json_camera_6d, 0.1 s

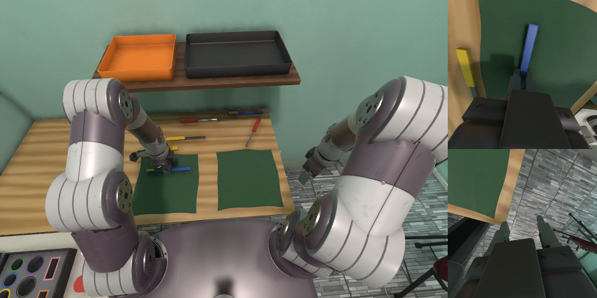R 301 92 687, 0 55 84, 83 -47 31, 60. L -232 84 806, 0 57 82, 7 82 -57, 13. Base. Head -6 56. Camera 1497, 0 -56 -83
{"right": {"position": [0.301, 0.092, 0.687], "rotation": [-0.558, -0.694, 0.455, 0.830, -0.466, 0.308], "gripper": 0.060}, "left": {"position": [-0.232, 0.084, 0.806], "rotation": [0.997, -0.060, 0.039, 0.072, 0.822, -0.565], "gripper": 0.013}, "base": [0.000, 0.000, 0.000], "head": [-0.099, 0.980]}

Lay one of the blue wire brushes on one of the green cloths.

{"right": {"position": [0.301, 0.092, 0.687], "rotation": [-0.558, -0.694, 0.454, 0.830, -0.466, 0.308], "gripper": 0.060}, "left": {"position": [-0.231, 0.085, 0.809], "rotation": [0.997, -0.060, 0.039, 0.072, 0.822, -0.565], "gripper": 0.009}, "base": [0.000, 0.000, 0.000], "head": [-0.097, 0.979]}
